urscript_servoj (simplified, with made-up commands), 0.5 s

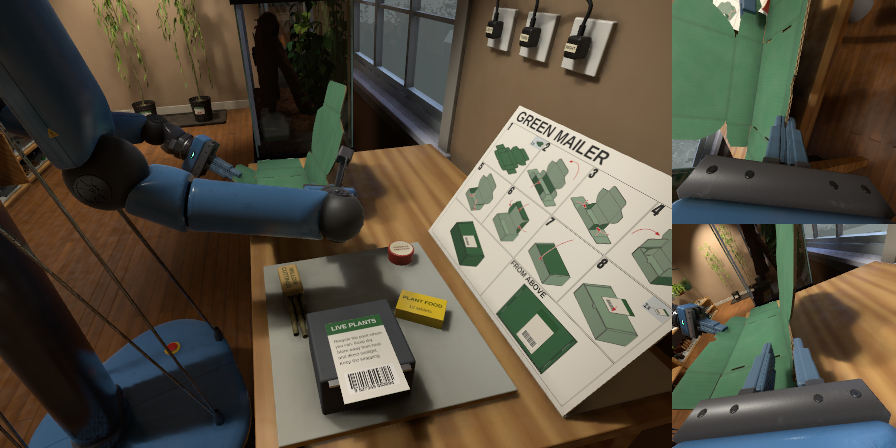R joints 24 4 75 71 -90 88, 488 -165 861, 33 89 -31, 91 -39 -16, 28. L joints 5 -29 103 64 -45 27, 374 98 817, 64 -58 -50, -58 5 -81, 3. Torso joints 725. Base. Camera 180 -774 1239, 40 72 -56, 86 -50 -3
right: servoj([0.4172, 0.0691, 1.3056, 1.2448, -1.5673, 1.5324])
right: rq_move(179)
left: servoj([0.0796, -0.5050, 1.7909, 1.1133, -0.7811, 0.4786])
left: rq_move(248)
set_torso([0.725])
set_base([0.000, 0.000, 0.0000])

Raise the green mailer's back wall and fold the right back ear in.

right: servoj([0.3891, 0.0110, 1.4081, 1.1224, -1.4934, 1.6620])
left: servoj([-0.0269, -0.4140, 1.9096, 0.6540, -1.0176, 1.0070])
left: rq_move(255)
